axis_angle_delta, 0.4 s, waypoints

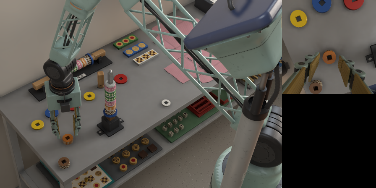R 671 288 61, 0 0 -100, -44 -90 0, 54. Base. Camera -367 886 1463, 51 -48 -71, -65 -76 4

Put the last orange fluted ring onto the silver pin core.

position: -0.1 -0.1 -3.0
base: 0.0 0.0 0.0
